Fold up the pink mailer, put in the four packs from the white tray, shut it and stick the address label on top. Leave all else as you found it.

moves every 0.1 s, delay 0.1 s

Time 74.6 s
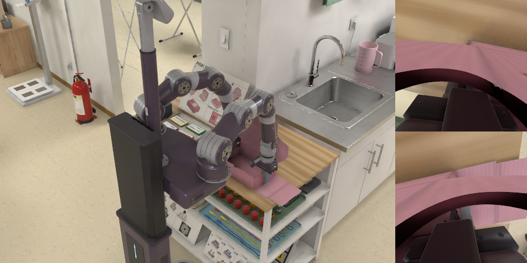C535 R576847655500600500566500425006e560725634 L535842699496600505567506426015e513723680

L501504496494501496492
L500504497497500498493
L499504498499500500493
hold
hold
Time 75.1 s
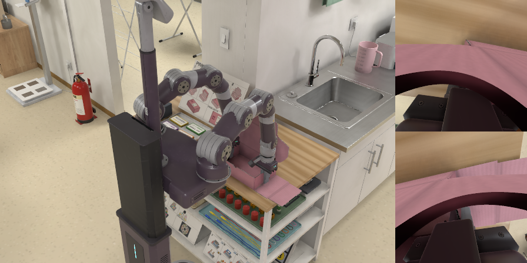C535 R576847655500600500566500425006e560726634 L536842699500600500568500427013e511722682

hold
hold
R500500499 L500504499
R499498499500500500529 L500503499
R499498499
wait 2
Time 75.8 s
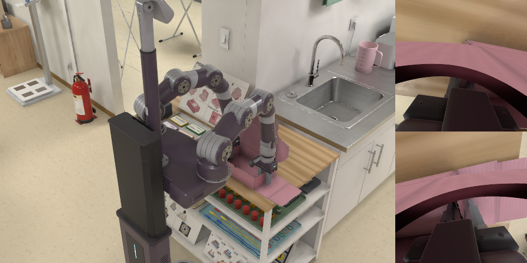C535 R576847655500600500566500425035e560725634 L536842699500600500568500427013e511722682

R500496499
R499479499
R499460499500500500497
R500452497501500500500
R503454494503499501483
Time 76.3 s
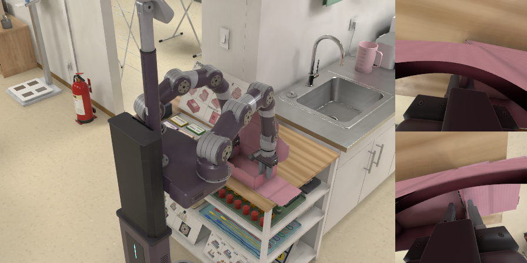C535 R576832654501600502566501425032e558711631 L536842699500600500568500427013e511722682

R512469485508498503500
R523482476513498504491
R530493470517497503500
R532501469518497503495
R531507470517497503500
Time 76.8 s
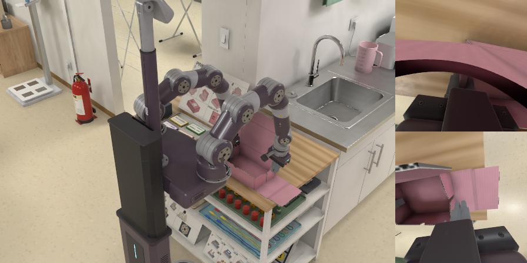C535 R590824640493595529569526432000e568705610 L536842699500600500568500426013e511722682

R531510471516497502500
R530512471515497502500
R530513471515498502500
R530514471515498502500
R530513473514498501500
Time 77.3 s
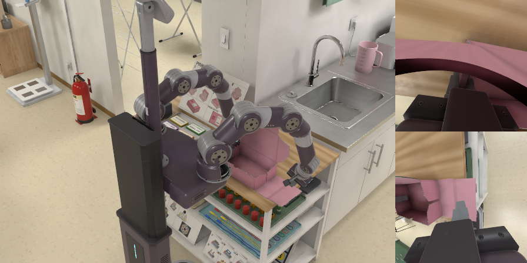C535 R606830625487584553570546445000e581722587 L536842699500600500568500426013e511722682

R518508483508499500500
R505503494
R499500500500500500500
hold
R499499501
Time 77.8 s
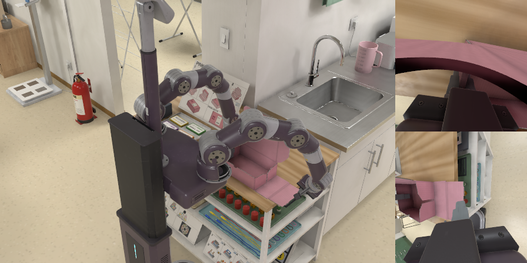C535 R611833621485579559570550450000e584728582 L536842699500600500568500426013e511722682

hold
hold
R499499501
hold
R499499501
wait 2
R498506501 L498503500498500499500
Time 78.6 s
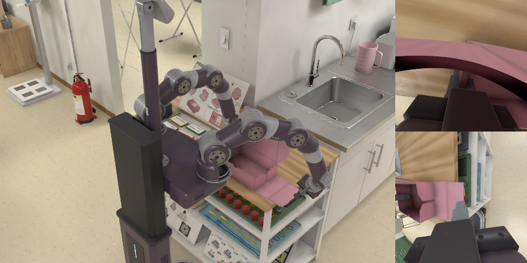C535 R611833621485580559570550450000e584728582 L536842699500600500568500426013e511722682

R498512501 L498502501496500498500
R498514501 L498501501495500497500
R497514501 L498501501494500496500
R497514501 L498500501494500496500
R496513502 L498500501495500497500
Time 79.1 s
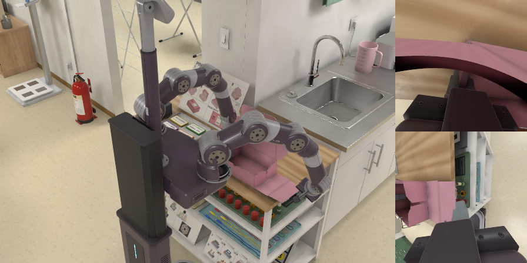C535 R611840622485579559570550450000e584735582 L536842699507600493567490426013e508722686

R489507510
R481500518
R484494516 L498500500501500502500
R491490509 L498500499503500503500
R494485505500500500500 L499500498503500504500
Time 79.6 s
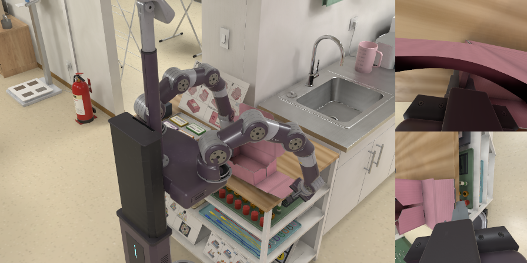C535 R605841628486580559571550450000e582733587 L536842699507600493567490426013e509722685

R493480507500500500510 L501501498503500504500
R490475510498500501507 L501503498503500504500
R487473513496500503500 L500504498502500503500
R486473515493500504508 L499504499501500502500
R486475515492500505525
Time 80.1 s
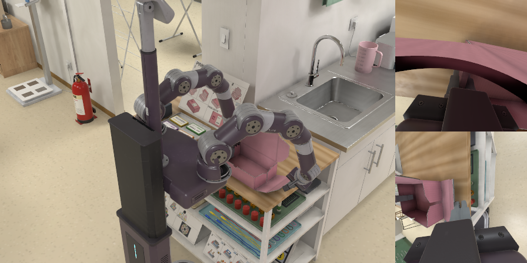C535 R599828633484583554569548446009e578719593 L536842699500600500568500426013e512722682

R485477517490501504500
R483480520488501503518
R482485521487501501500
R481489521486501500510
R480493522486501500500
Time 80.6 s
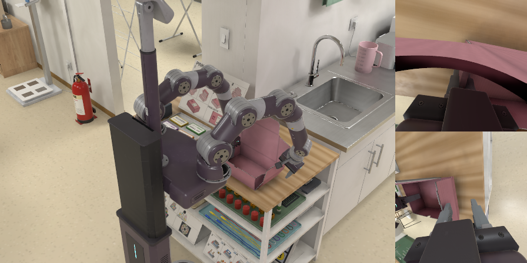C535 R591819642482591536566539435056e570706606 L536842698500600500568500426013e512723682

R480498523487500500508
R480504523490500500500
R481510522494500500506
R482517519
R484521516
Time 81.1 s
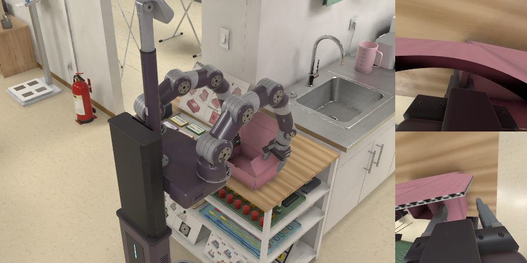C535 R580821654483597519565525429070e563708620 L536842699500600500568500426013e512722682

R485521510
R487519505500500500495
R489518501498500498500
R493517499496500496490
R497516498494500494500
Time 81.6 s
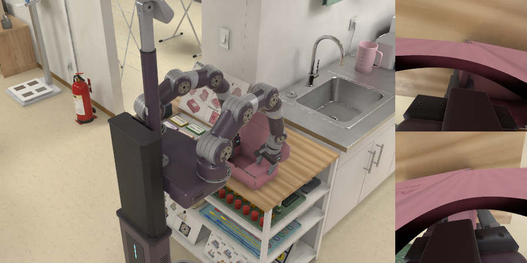C535 R574832658485597517566523428060e561715626 L536842699500600500568500426013e512722682

R500515498492500493492
R501513497491500493500
R501513497492500493490
R503510496492500492500
R502511497492500492490
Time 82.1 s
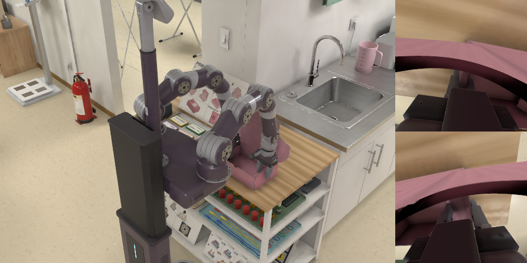C535 R575839657500600501567501426043e557719633 L536842699500600500568501426013e512723682

R502510496491500492500
R501510498492500493500
R500507499495500495500
R499505500498500498497
hold
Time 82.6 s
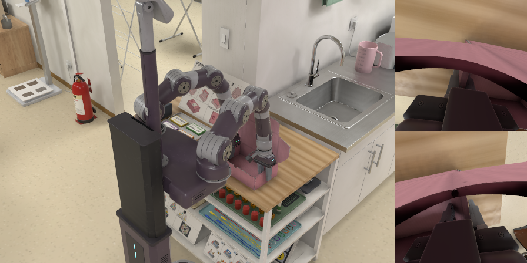C535 R576841655509599491567487427036e554722636 L536842699500600500568501426013e512723682

hold
R498506497498501498490
R498508495498502498490
R499509494497502498490
R499509493497501498490
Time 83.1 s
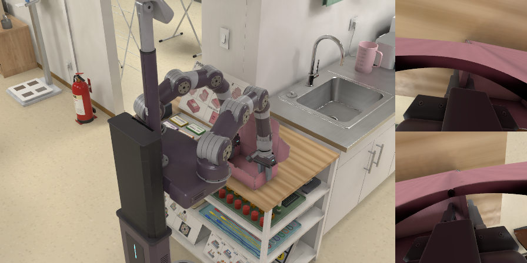C535 R577841655508599492567488427031e555722635 L536842699500600500568501426013e512723682

R498508494500501500490
R498508495502502502490
R497507496504502504490 L500504498
R497507497505501504490
R497506498504501504490
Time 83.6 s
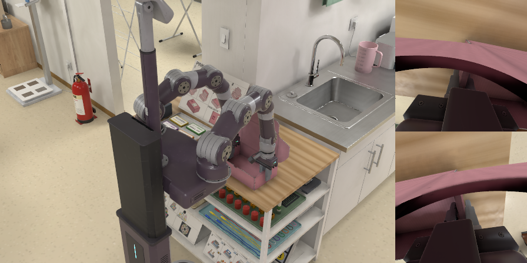C535 R576841655499600501567501426018e560721632 L536842699500600500567500426013e512723682

R498506498502501502491
R499506496496501497492
R500507494491500493492
R502507493489500492492
R503507492488501491500
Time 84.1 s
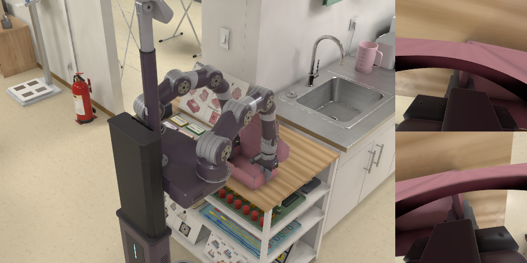C535 R577842654503600497567496426014e558721633 L536842699500600500567501426013e512723682

R503506491487501490500
R503506491488501491500
R503506492490501492492
R502506493493500495491
R499506496498500501491
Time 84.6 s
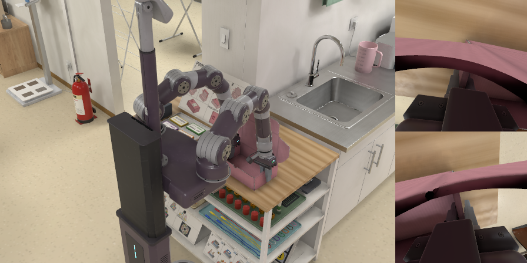C535 R578842653512599489566484426018e555722635 L536842699500600500567500426013e512723682

R497506498503501505491
R496506500505501506492
R496505501505500506492
R497505501503500503493
R498505500500501500493
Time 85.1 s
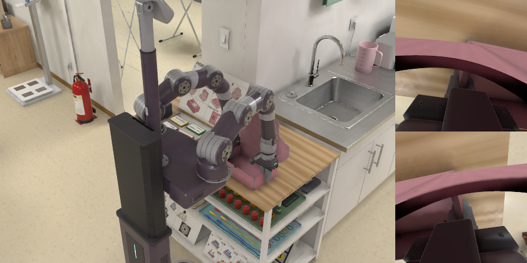C535 R577842654500600501567501426013e560721632 L536842699500600500567501426013e512723682

R498505500499501500493
R498505500500500500500
hold
hold
R498502500 L500502499
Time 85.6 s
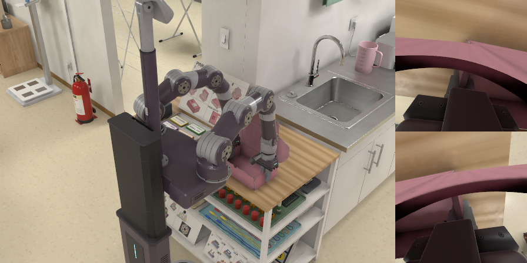C535 R577842654501600500567500426013e560721632 L536842699500600500567501426013e512723682

R499500500500501500527 L500500499500500500527
R499499500
R499499500
hold
R498496499500500500510 L499496499500499500510
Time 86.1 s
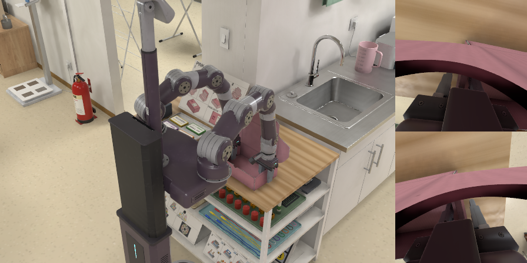C535 R577842654500600500566500425050e559720632 L537843699499600500567501426050e512723682

R497482499 L498482497500500500500
R496467499500500500510 L497466495500501500510
R495461499 L497459493
R495463499 L497461493
R497477499 L498476496
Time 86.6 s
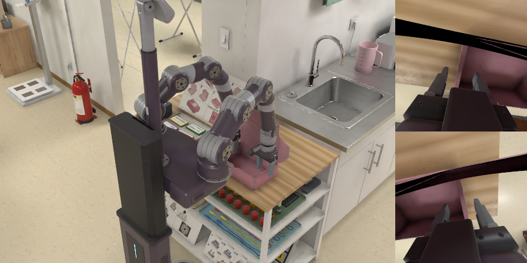C535 R574825654501600500566500425060e556706629 L535825696500600501567501425060e509708678

L499492499
hold
R500500500500500500460 L500500500499500500460
R499499499500500500460 L499499499500500500460
R498498499500500500460 L499499499500500500461
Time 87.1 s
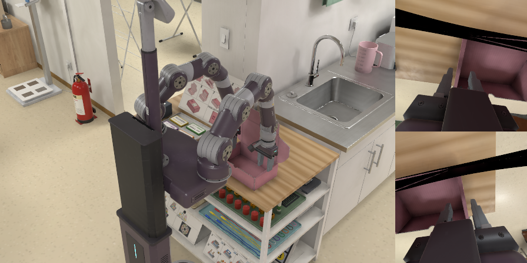C535 R575824654500600500566500425005e555705629 L535824696499600500567500426017e508706678

R499499499500500500480 L499499499
hold
hold
R499500500 L499501499
R499506499 L499506499
